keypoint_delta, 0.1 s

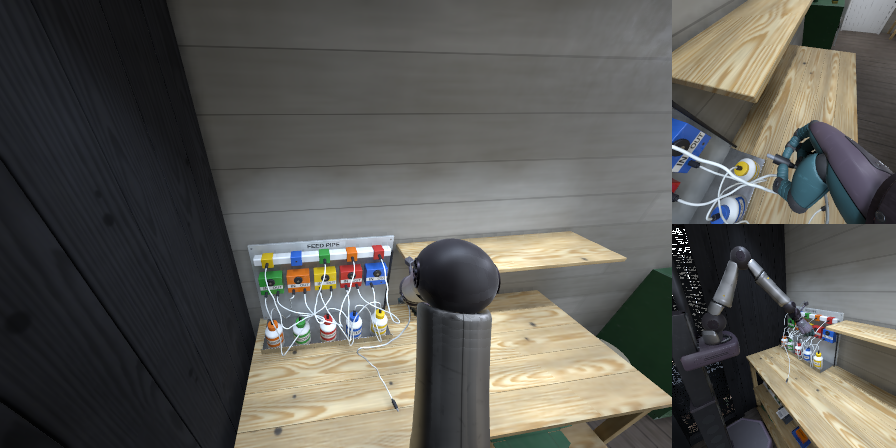R 257 650 594, -33 81 49, 94 31 12, 1, tips 18 35 106, 19 57 108, 7 45 63, -10 42 56, -22 42 51. Base. Camera 1011, 0 47 88, 100 0 0

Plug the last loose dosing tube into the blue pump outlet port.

R523565514504501501496498500t502519487i504480486m500500500r499500501l500500500
